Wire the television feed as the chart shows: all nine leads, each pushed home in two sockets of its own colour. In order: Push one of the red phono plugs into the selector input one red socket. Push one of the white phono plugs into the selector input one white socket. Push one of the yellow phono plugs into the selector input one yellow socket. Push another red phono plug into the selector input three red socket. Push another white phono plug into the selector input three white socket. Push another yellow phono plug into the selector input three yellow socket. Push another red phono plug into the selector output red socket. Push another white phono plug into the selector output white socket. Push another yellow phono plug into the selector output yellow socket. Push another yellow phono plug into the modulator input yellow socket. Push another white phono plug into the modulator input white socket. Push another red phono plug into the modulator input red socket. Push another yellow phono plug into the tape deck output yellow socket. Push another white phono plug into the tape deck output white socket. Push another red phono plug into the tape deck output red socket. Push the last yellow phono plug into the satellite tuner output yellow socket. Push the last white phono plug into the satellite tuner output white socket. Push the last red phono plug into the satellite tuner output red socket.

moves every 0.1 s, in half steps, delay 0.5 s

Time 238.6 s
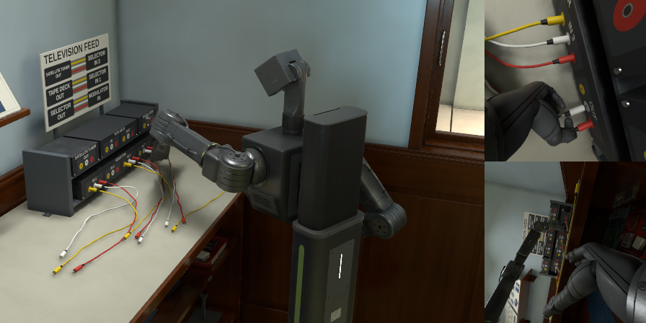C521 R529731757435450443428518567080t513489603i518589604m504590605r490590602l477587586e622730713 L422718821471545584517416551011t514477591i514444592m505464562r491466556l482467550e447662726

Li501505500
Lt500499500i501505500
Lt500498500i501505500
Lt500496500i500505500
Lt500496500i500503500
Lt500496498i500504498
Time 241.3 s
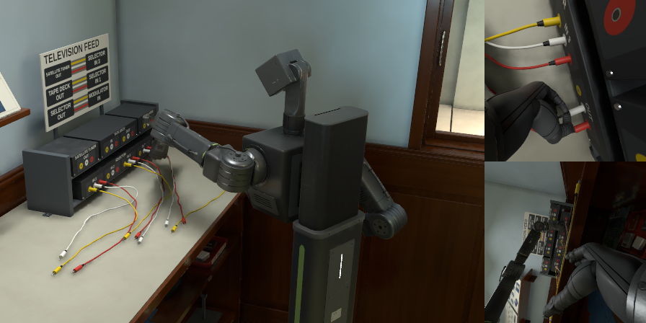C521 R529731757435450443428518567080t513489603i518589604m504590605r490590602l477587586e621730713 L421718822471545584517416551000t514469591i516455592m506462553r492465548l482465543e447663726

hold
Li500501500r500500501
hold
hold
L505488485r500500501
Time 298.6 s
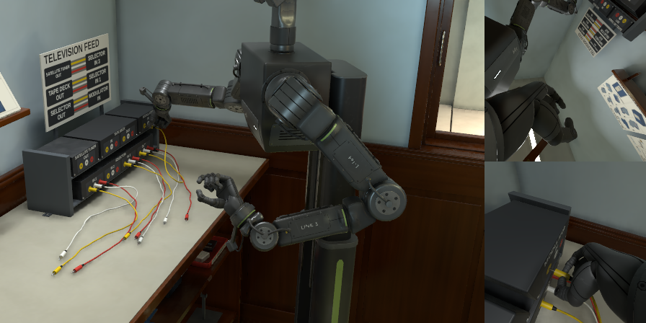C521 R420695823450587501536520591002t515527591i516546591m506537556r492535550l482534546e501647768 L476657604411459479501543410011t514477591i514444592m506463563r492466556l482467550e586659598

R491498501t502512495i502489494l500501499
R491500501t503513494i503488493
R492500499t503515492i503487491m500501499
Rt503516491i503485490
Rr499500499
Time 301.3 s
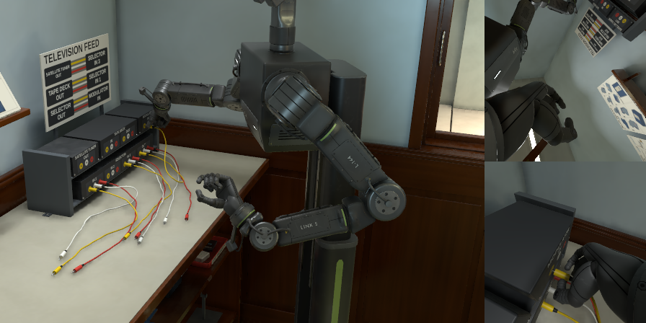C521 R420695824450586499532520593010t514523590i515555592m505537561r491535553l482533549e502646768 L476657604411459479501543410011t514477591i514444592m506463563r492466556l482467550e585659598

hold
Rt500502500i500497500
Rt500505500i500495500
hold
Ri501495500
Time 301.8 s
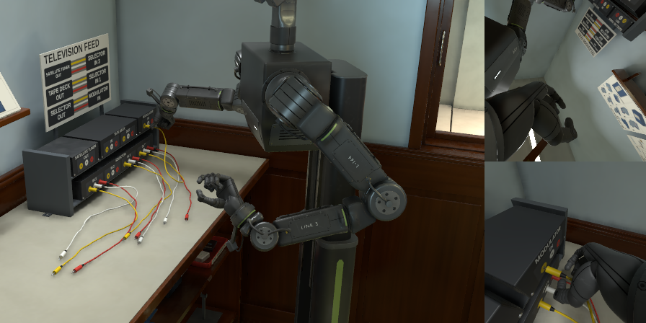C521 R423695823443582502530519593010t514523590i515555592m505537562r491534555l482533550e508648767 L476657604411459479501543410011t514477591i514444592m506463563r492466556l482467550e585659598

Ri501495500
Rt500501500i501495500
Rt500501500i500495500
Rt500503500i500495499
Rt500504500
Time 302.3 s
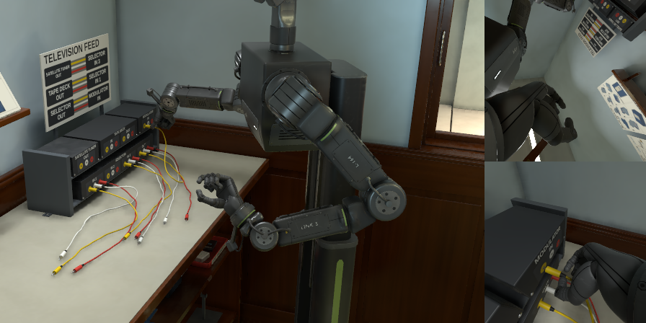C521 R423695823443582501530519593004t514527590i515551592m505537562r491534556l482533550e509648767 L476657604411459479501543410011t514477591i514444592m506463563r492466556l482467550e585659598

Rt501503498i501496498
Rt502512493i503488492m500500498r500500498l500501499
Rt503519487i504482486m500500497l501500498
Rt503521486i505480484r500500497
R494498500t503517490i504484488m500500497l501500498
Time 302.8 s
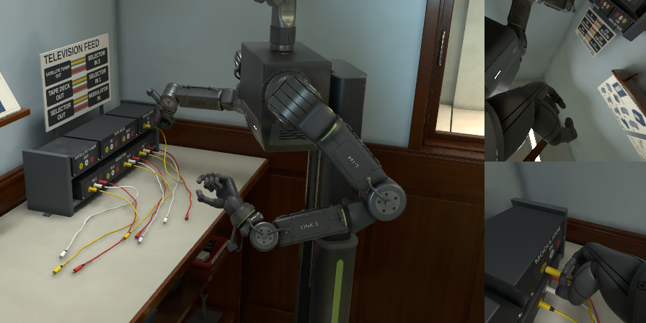C521 R423695823443582501530519593000t514529591i516545592m505537562r491534556l482533550e509648767 L476657604411459479501543410011t514477591i514444592m506463563r492466556l482467550e585659598

R489498501t502513493i503487492r500500498l501500498
R487496502t502512493i503488492m500500497r500500498
R482496502t502514492i503486490r500500498l500500498
R482496504t503516490i504484488m500500497r500500498l500500498
R480496504t503518489i504483487r500500498
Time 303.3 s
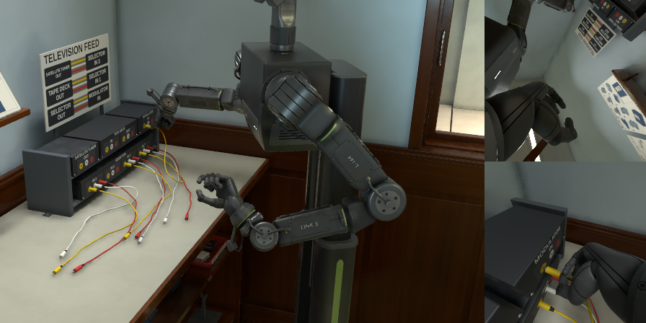C521 R423695823443582502530519593000t515530591i516544592m505537559r491534553l482533548e509648767 L476657604411459479501543410011t514477591i514444592m506463563r492466556l482467550e585659598

R478496503t504520487i505481485m500500498r500500498l500501498
Rt504522486i505480483m500501498r500501498
R478498503
Rt504522485r500501499l500501499
R492498499r500501499
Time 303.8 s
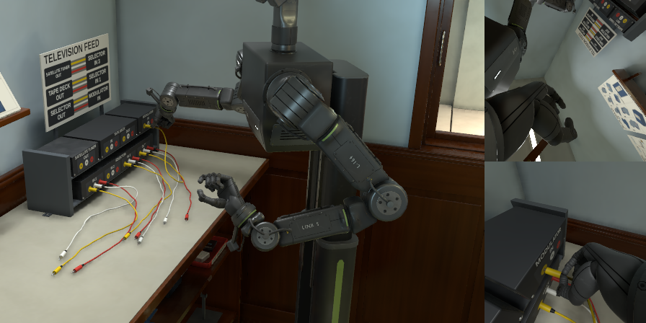C521 R422695824444583502531519593000t514530591i516544592m506537555r492533550l482533545e507648767 L477657604411459479501543410011t514477591i514444592m506463563r492466556l482467550e585659598

R497500497t504521485
R499500497t503516490i503486488m500500502r500500501l500500501
Rt502504497i501499496m500499506r500501504l500499502
R497500497t501494499i499510499m500500506r500499504l501498506
Rt501492500i499511500m500499507l500499504
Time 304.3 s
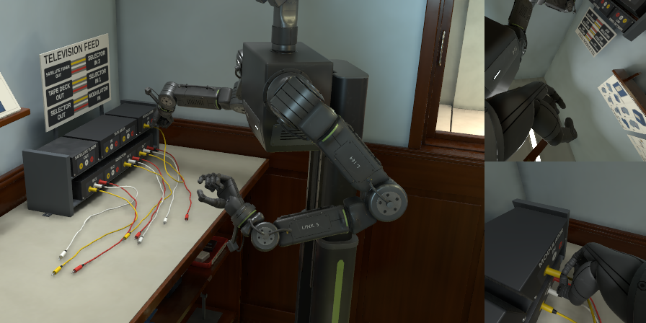C521 R421694824444583502531519593000t513531591i516545592m506538553r492534548l482534543e506648767 L477657603411459479501543410011t514477591i514444592m506463563r492466556l482467550e585659598

Rt500491501i498512501r500498503
Rt500495501i499505501l500500501
Rt500499500i500501500r500500502l500500501
Rl501500502
Ri500499500r500500501
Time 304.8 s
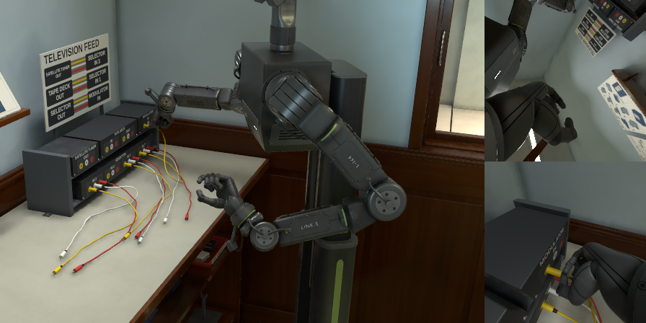C521 R421695823443582502530519593001t514529590i516549591m506537558r492534551l482533547e506648767 L476657604411459479501543410011t514477591i514444592m506463563r492466556l482467550e585659598

Rr500500501
Rr500500501
hold
hold
R507482498
R518466498
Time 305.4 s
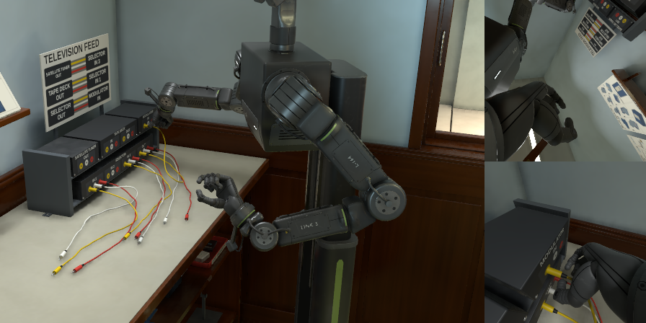C521 R421695824443582501530519593010t514523590i514556592m506536562r492533555l482533550e506648767 L476657604411459479501543410011t514477591i514444592m506463563r492466556l482467550e585659598

R533442496502494501500e546482513
R548430489502486501500
R556430471502474501500
R562440449504462499500
R553462425504454499500
R544484407506450500500e591500480
R531502395504450499500e582500477
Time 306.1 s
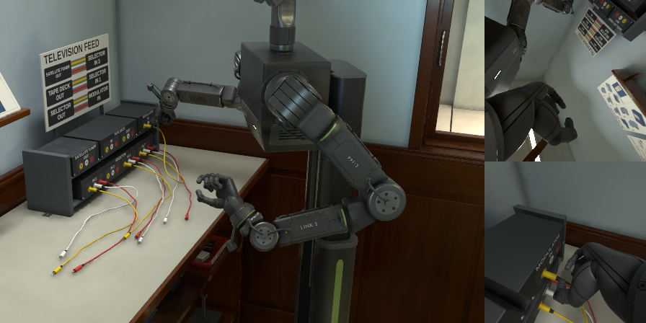C521 R424689823443582501529519594010t515523590i514556592m506536562r492533555l482533550e510647768 L476657604411459479501543410011t514477591i514444592m506463563r492466556l482467550e585659598

R525514388504450499500e573498476
R522520385504448501500e565498476
R520524384504448501500e559500476
R518526386504448501500e549516466
R514528384504448501500e543516466
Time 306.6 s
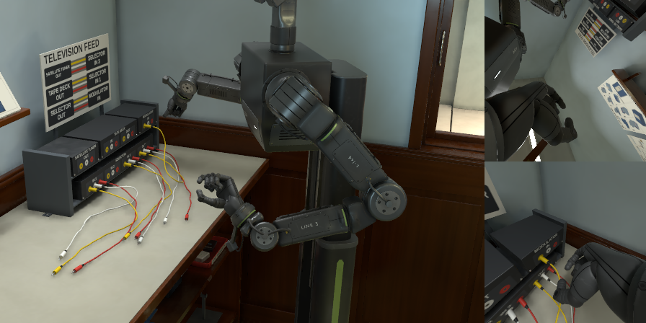C521 R435680810445583488502516599010t515523590i514556592m506536562r492533555l482533550e528646767 L476657604411459479501543410011t514477591i514444592m506463563r492466556l482467550e585659598

R512530384503448503500e539508473
R512530384503448503500e534508474
R511532386503448503500e528510474
R511532386503448503500
R509534385503448505500
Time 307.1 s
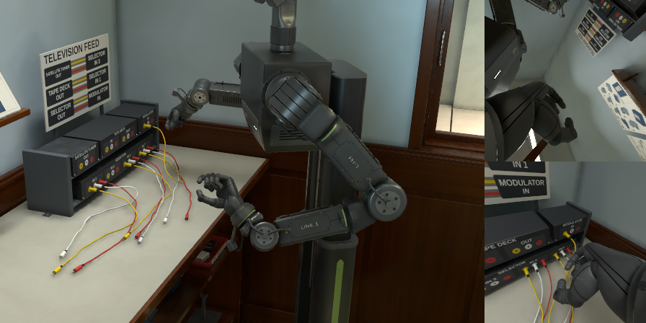C521 R439685787452584473468512594010t515523590i514556592m506536562r492533555l482533550e541646761 L476657604411459479501543410011t514477591i514444592m506463563r492466556l482467550e585659598

R509534385503450505500
R509536385503450505500
R511538386503448505500
R511540387501448504500
R511542387501448504500
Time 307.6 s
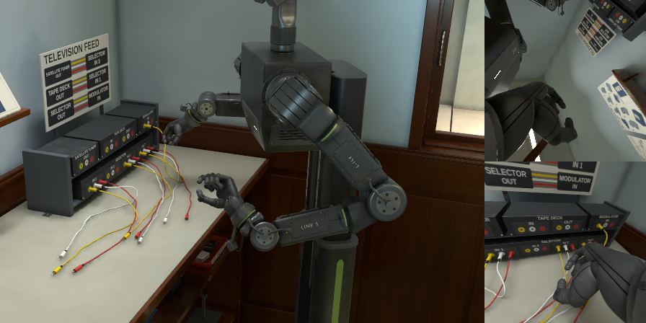C521 R442691764463584460437508577010t515523590i514556592m506536562r492533555l482533550e547649755 L476657604411459479501543410011t514477591i514444592m506463563r492466556l482467550e586659598

R510544389501448504500
R510548389501450504500
R509552393501450504500e442496533
R507556399501452504500
R506558413501456504500
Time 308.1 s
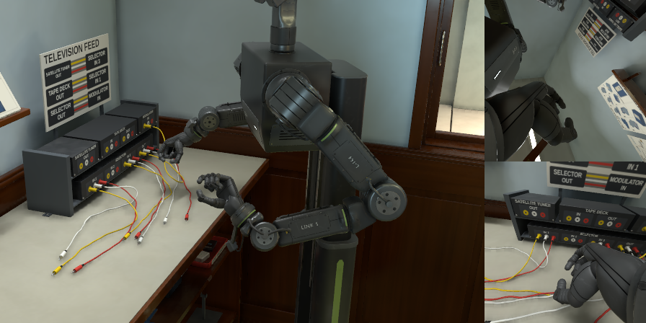C521 R444699741476584451414504550010t515523590i514556592m506536562r492533555l482533550e548647756 L476657604411459479501543410011t514477591i514444592m506463563r492466556l482467550e585659598

R507558430501464503500
R506554451501474503500
R504546470
R501530484500492500500
hold
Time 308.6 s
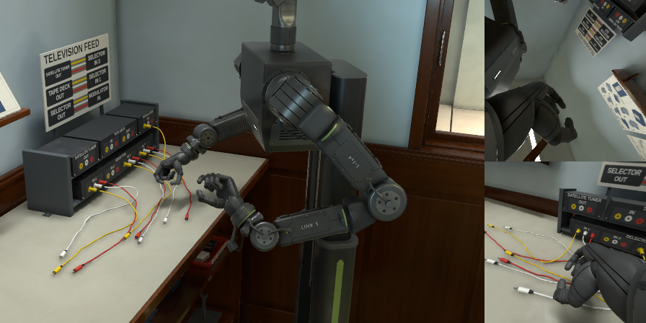C521 R446709719491584446402501518010t515523590i514556592m506536562r492533555l482533550e540646761 L476657604411459479501543410011t514477591i514444592m506463563r492466556l482467550e585659598

hold
hold
hold
hold
hold
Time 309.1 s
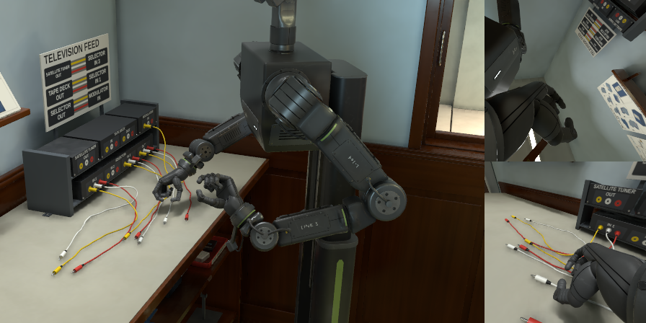C521 R447719711498584446400500503010t515523590i514556592m506536562r492533555l482533550e530649763 L476657604411459479501543410011t514477591i514444592m506463563r492466556l482467550e585659598

R498502499
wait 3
R500508481
R500516464500502500500
R498526449
R498534444
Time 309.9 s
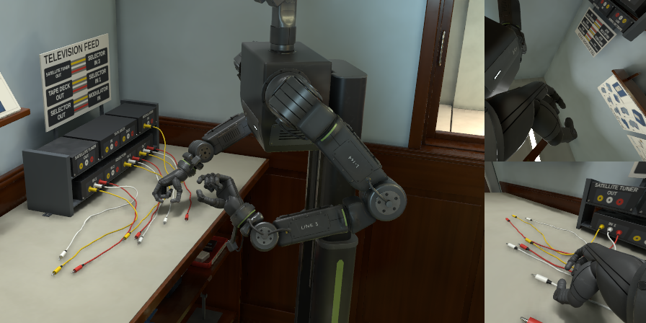C521 R446719710498584446400500503010t515523590i514556592m506536562r492533555l482533550e529649764 L476657604411459479501543410011t514477591i514444592m506463563r492466556l482467550e585659598

R498540455500502500500
R499542470
R499538485
R499530496
R501518498
hold
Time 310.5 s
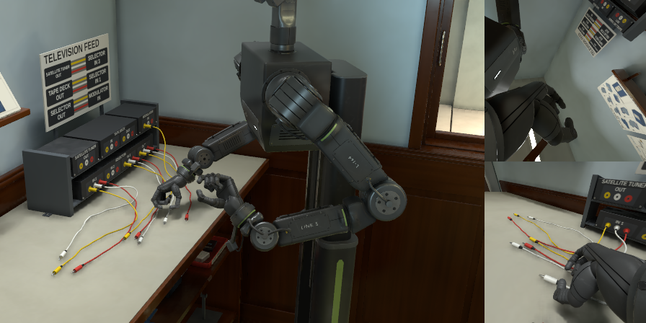C521 R446723704498584445400500504010t515523590i514556592m506536562r492533555l482533550e531656757 L476657604411459479501543410011t514477591i514444592m506463563r492466556l482467550e585659598

hold
Rt500502500i500497500
Rt500504500i501495500
hold
Rt500504500i501495500
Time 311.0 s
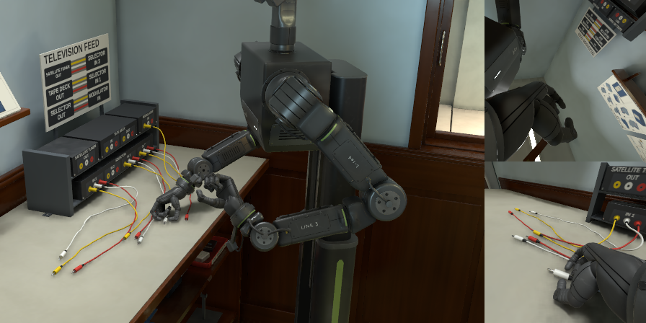C521 R446730700497584445400500504010t515523590i514556592m506536562r492533555l482533550e530661753 L476657604411459479501543410011t514477591i514444592m506463563r492466556l482467550e585659598

Ri500495500
hold
Rt499498500
Rt499501499i500498499
Rt500503498i501496498m500500498r500500498l500500498
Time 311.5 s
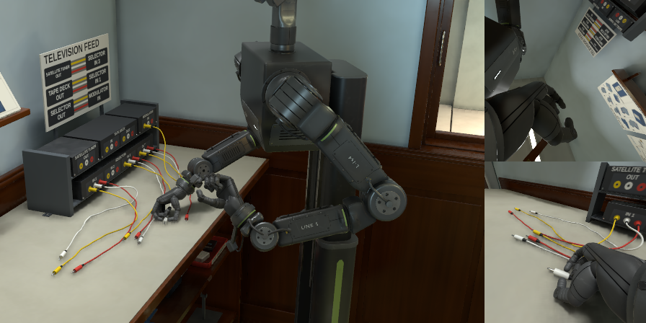C521 R446730700497584445400500504005t515526590i515552591m506536562r492533555l482533550e530661753 L476657604411459479501543410011t514477591i514444592m506463563r492466556l482467550e585659598

Rm500500497
Rt500504499i501496498r500500497
Rt500503500i500497499m500500497l500500498
Rt500502500m500500497r500500498
Rr500501498l500500498
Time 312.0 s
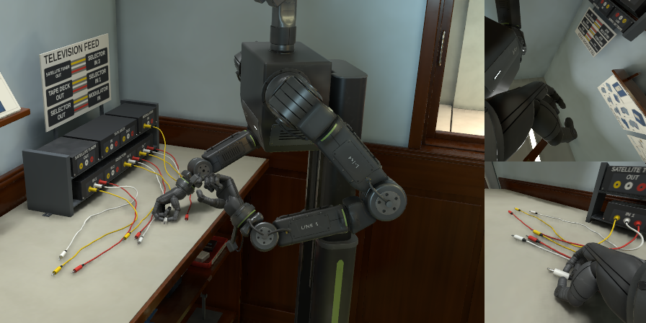C521 R446730700497584445400500504003t515527590i515548592m506536562r492533555l482533550e530661753 L476657604411459479501543410011t514477591i514444592m506463563r492466556l482467550e585659598

Rt500503499l500501498
R498496499i501496499m500501499
R500490500t500504499m500501499r500501499
R498482499t500503499m500501499r500501498l500500499
R501476498t500502499i500497498r500501499
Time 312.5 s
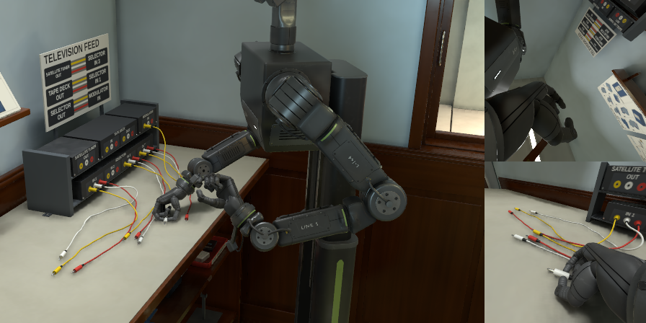C521 R446730700497584445400500504001t515528590i515547591m506536558r492533552l482533547e530661753 L476657604411459479501543410011t514477591i514444592m506463563r492466556l482467550e585659598

R500468500m500500501l501500500
R501456503500502500500r500500501l500500501
R499438515501508498500
R500424532501520496500
R499416554500530494500
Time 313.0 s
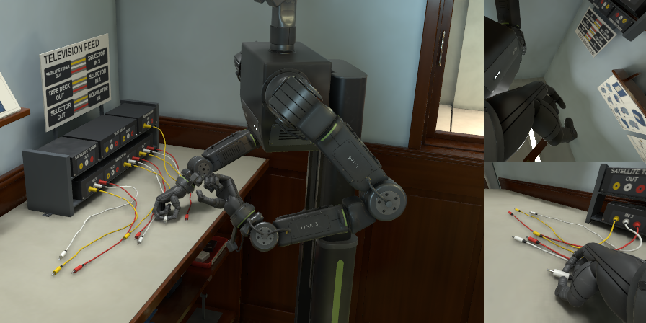C521 R446729700497584445400500504002t515528590i516547592m506537556r492535549l482534545e530660753 L476657604411459479501543410011t514477591i514444592m506463563r492466556l482467550e585659598

R498416575501540492500
R497422590501544490500t500503499
R495432602499548489500t501504499i501496499
R495442608499548489500t501505498i501496498m500500499r499500499l500500499
R496450613499548489500
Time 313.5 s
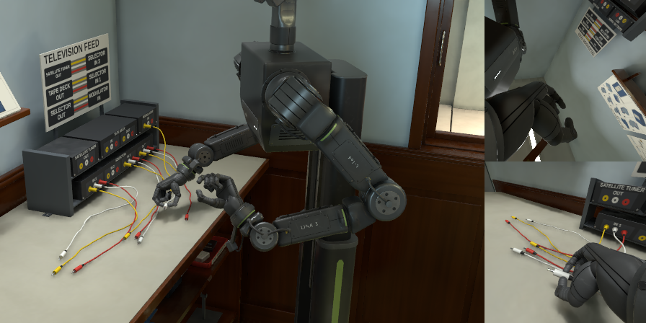C521 R446717703495584446401501511002t515527590i516547591m506537556r492535550l482534546e535658753 L476657604411459479501543410011t514477591i514444592m506463563r492466556l482467550e585659598

R496456617499548491500m500500498
R496460619497550491500i500495498r500501499
R495466621497550491500l501500499
R495470621497550491500
R495472621495550490500
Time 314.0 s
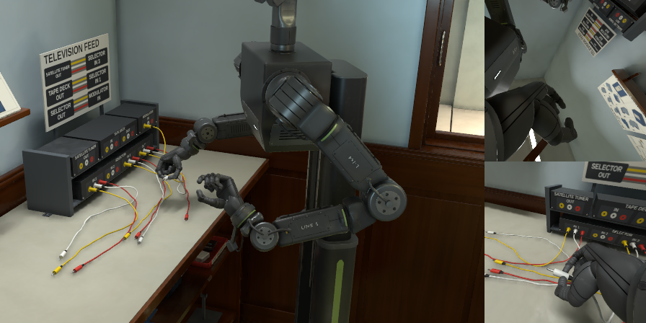C521 R445703723485584449409508541002t515528590i516547592m506537556r492535550l482534545e546654751 L476657604411459479501543410011t514477591i514444592m506463563r492466556l482467550e585659598

R495474621494550492500e485500514
R494476623494550492500
R493478622494548492500
R493478622494548492500
R493478622494548494500
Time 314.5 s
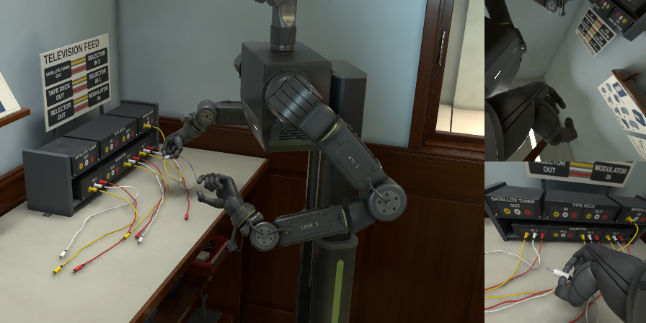C521 R444695748474585454429515569001t515528590i515546592m506537554r491536549l482534544e548653750 L476657604411459479501543410011t514477591i514444592m506463563r492466556l482467550e585659598

R492478624494550494500
R492480624494550494500e452494528
R490480623491550495500e447490533
R488480623491550495500e445484536
R486482622491550495500e446466547
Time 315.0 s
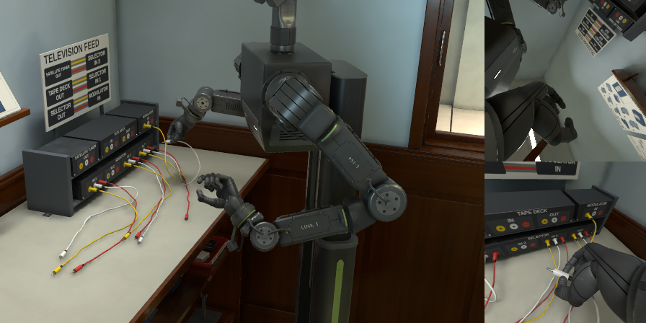C521 R443690773464584460457523587001t515528590i515546592m506537554r491536549l482534544e544653754 L476657604411459479501543410011t514477591i514444592m506463563r492466556l482467550e586660598

R484482621492550497500e441460550
R481486620492550497500e434462545
R475488618492550497500
R462500605492548499500
R447518581492544499500
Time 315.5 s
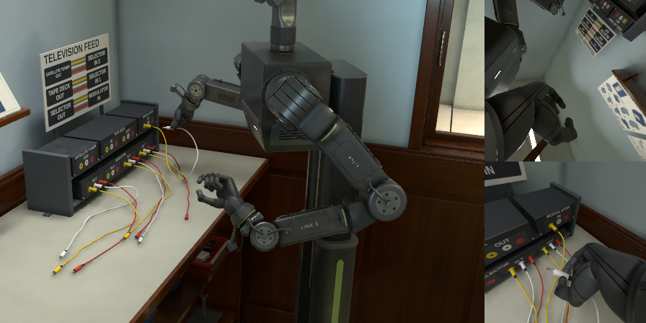C521 R441686799455583468489530595001t515528590i515546592m506537554r491536549l482534544e535652759 L476657604411459479501543410011t514477591i514444592m506463563r492466556l482467550e585659598

R443534557494536500500
R449544533498524499500
R462544519501514498500
R475538511
R485526506502504501500
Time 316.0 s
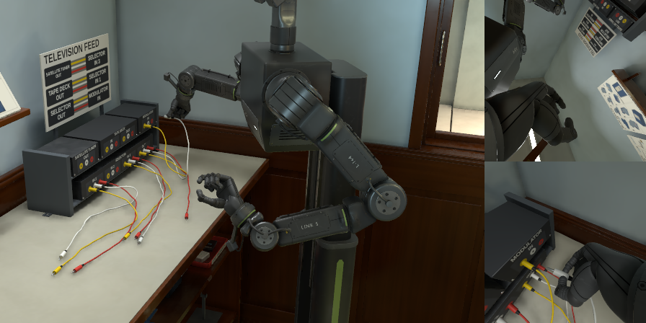C521 R436685823447582479522537590001t515528590i515547592m506537554r491536549l482534544e520645769 L476657604411459479501543410011t514477591i514444592m506463563r492466556l482467550e586659598

Rt500504499i501495496
R498506499i501495497
Rt500502500i501496498m500500501r500499500l500500501
Ri501497498r500499501
Rm500500502l500500502
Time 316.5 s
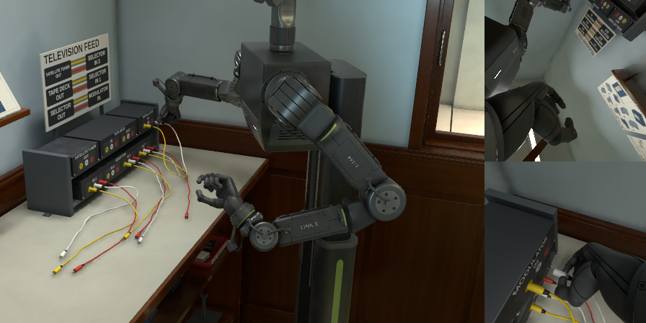C521 R427694830445582484534539586001t515528590i515547592m506537554r491536549l482534544e505643770 L476657604411459479501543410011t514477591i514444592m506463563r492466556l482467550e586659598

Rt500503499r500500501
hold
hold
hold
R493498496
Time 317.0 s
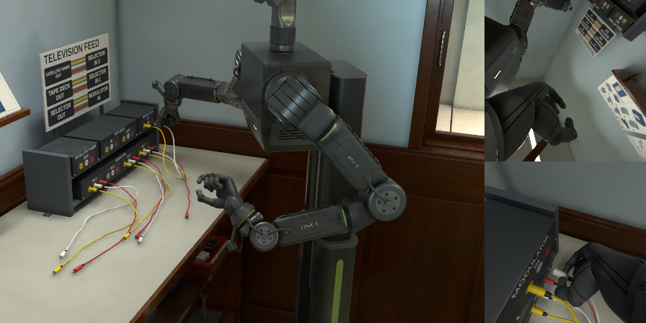C521 R427695830445582485534539586002t515527591i516546592m506537555r492535549l482534545e503644770 L476657604411459479501543410011t514477591i514444592m506463563r492466556l482467550e585659598

R487498494
R485498495
R486498497
R489498501
R491496501
R491496501
R494498500
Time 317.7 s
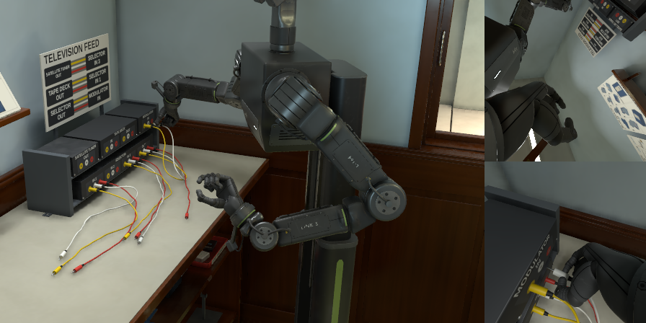C521 R426695830445582485534539586002t515527591i516546591m506537556r492535550l482534546e502644769 L476657604411459479501543410011t514477591i514444592m506463563r492466556l482467550e585659598

hold
R498498499
hold
hold
hold
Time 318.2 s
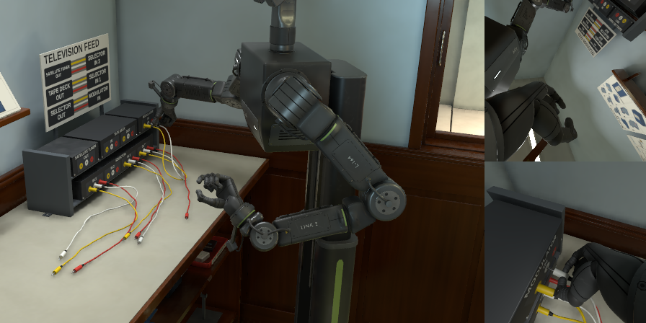C521 R423695830445582485534539586002t515527591i516546591m506537556r492535550l482534546e500643769 L476657604411459479501543410011t514477591i514444592m506463563r492466556l482467550e585659598

R499496502497488495500t501506497i501495498
R500496506497478491500t501509496i501493497m500500499r500500499l500500499
R497496508497478491500m500500498r500500498l500500498
R494496504t501510496i501491495
R493496502t501511495i501490494m500500498r500501498l500501498
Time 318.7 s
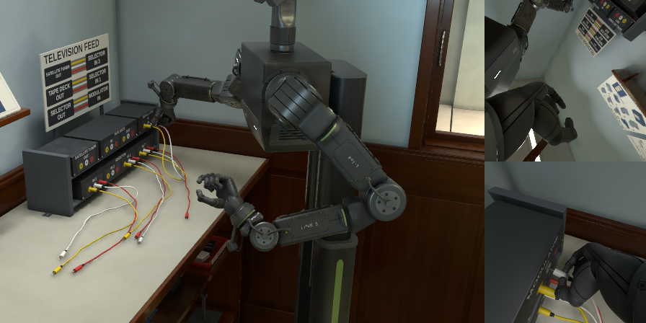C521 R423695830445582485534539586002t515527591i516546591m506537556r492535550l482534546e499643769 L476657604411459479501543410011t514477591i514444592m506463563r492466556l482467550e585659598

R491498501t502512494i502488492m500500498
R489498501t502513493i501486491
R488496498t503515492i501485489
hold
hold
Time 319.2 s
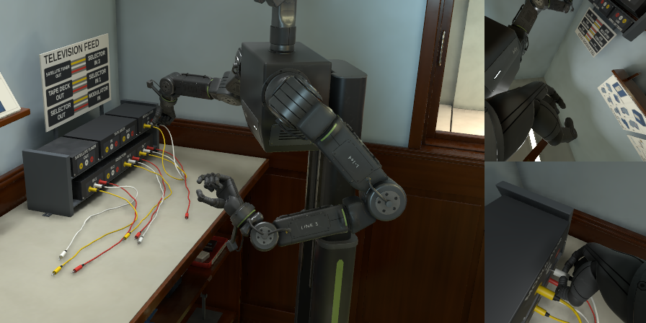C521 R423695831450584478527539588001t515529590i516546592m506537555r492535549l482534544e496640770 L476657604411459479501543410011t514477591i514444592m506463563r492466556l482467550e585659598

Rt504515492
hold
hold
R496498499t505519488i504482486
R499498497t504515492i503485490
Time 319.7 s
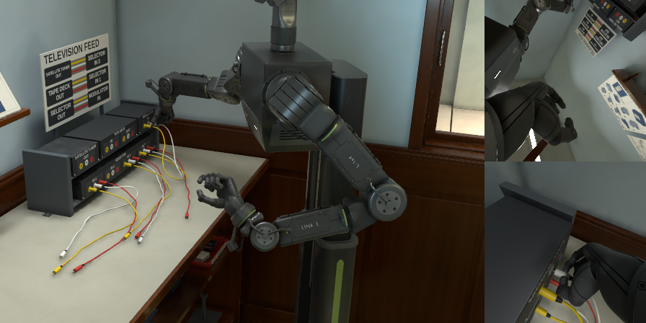C521 R422695831451584478527539588000t514529590i516546592m506537553r492536547l481535543e493640770 L476657604411459479501543410011t514477591i514444592m506463563r492466556l482467550e586659598

Rt501505498i501494497
Rt500499500i500501500
Rt500498500
Rt500498500i500502500
Rt500498500i500502500
Rt500495500i500508500m500500501r500499501l500500501
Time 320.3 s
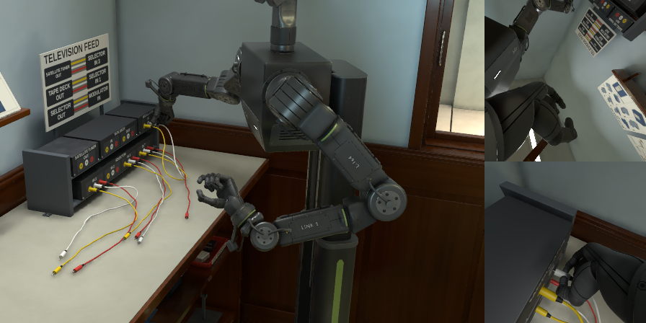C521 R422695831451584478527539588000t514529590i516546592m506537553r492536547l481535543e494640770 L476657604411459479501543410011t514477591i514444592m506463563r492466556l482467550e586659598

Rt500495500i499507500m500499505r500499504l500500502
Rt501497500m500499506r500499503l501498504
Rt501500500m500499506r500498504l501497504
R503498497m499500505r500498503l501498504
R510500495504506508500l500500503
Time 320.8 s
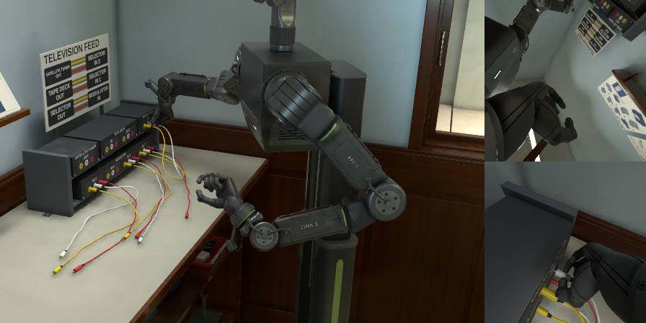C521 R421695831451584478527539588004t514526590i516549592m506537553r492536547l481535543e494640770 L476657604411459479501543410011t514477591i514444592m506463563r492466556l482467550e586659598

R518500491505510516500r500500502e552518501
R525500489508514522500l500500501
R525498489507512523500l500500501
R518498491r500500501
R510498495m500500501r500500501
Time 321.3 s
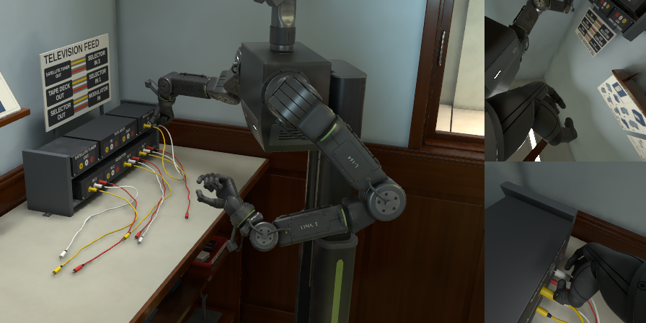C521 R421695831450584478527539588010t514523590i515556592m505536561r492533553l482532548e494640770 L476657604411459479501543410011t514477591i514444592m506463563r492466556l482467550e585659598

R503498497501502503500
hold
hold
Rt500502500i500497499
Rt500505500i500494499
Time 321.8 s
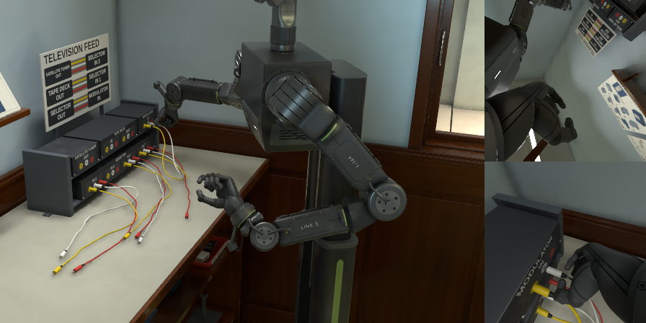C521 R425695830439578486528538588010t514523590i515556592m505536562r492533554l482533550e505644769 L476657604411459479501543410011t514477591i514444592m506463563r492466556l482467550e585659598

Ri500495500
Ri501495500
Ri500495500
Rt500501500i501495500
Rt500501500i500495500
Rt500503500i501495500
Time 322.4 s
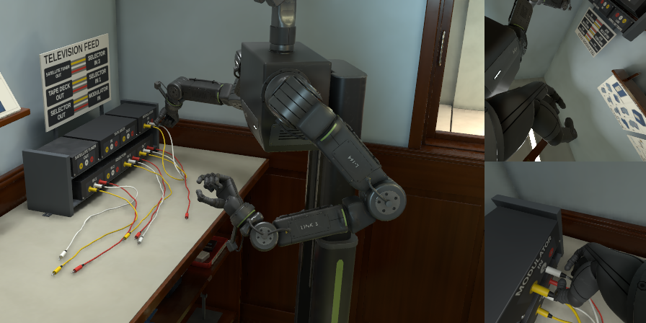C521 R425695830438578486529538588008t514525590i515554591m505536562r492533555l482533550e506645769 L476657604411459479501543410011t514477591i514444592m506463563r492466556l482467550e585659598

Rt500504500i500495499
Rt500504500
Rt501503498i501496497
Rt501510494i502490493m500500498r500501498l501500498
Rm500500497r500500497
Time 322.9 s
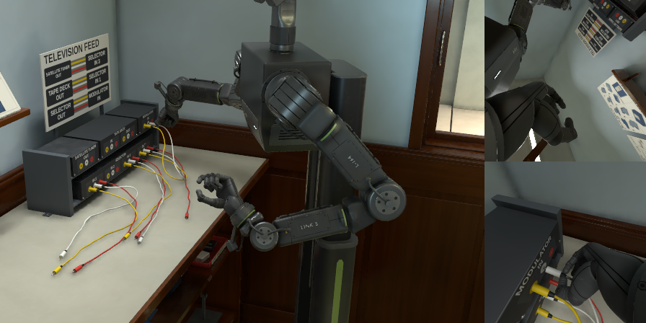C521 R425695830438578486529538588000t514528590i516547592m505536562r492533555l482533550e506645769 L476657604411459479501543410011t514477591i514444592m506463563r492466556l482467550e585659598

R494498500i502489493
R487498502t501511494m500500497r500500498l501500498
R484496503t502514492i503486491r500500498
R482496502t502516491i503485489m500500497r500500498l500500498
R480496502t503517489i504483487r500500498l500500498
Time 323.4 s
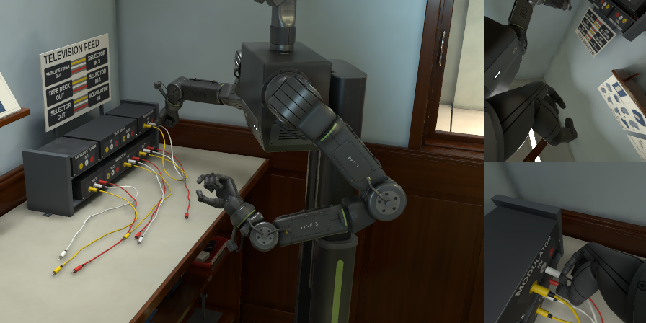C521 R425695830438578486529538588000t515530591i516545592m505536562r492534554l482533549e506645769 L476657604411459479501543410011t514477591i514444592m506463563r492466556l482467550e585659598

R480496504t504519487i505481485m500500497r500500498l500500498
R478496503t504521486i505480484r500500498
Rm500500498r500501498l500500498
R483498501m500501498
R485498501i505480483l500501499
